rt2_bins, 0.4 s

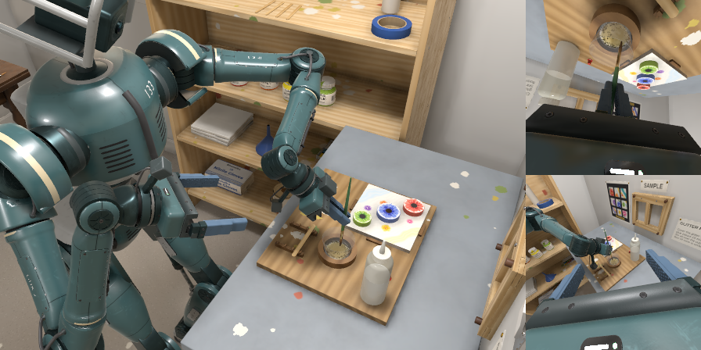R 397 -78 1171, 51 77 -38, 84 -54 3, 110. L 519 185 949, 64 27 -72, -39 92 0, 8. Base. Camera 753 -504 1726, -40 62 -67, 85 52 -3

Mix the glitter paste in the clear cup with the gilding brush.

0 128 128 128 128 128 128 0 119 107 128 128 128 128 254 128 128 128
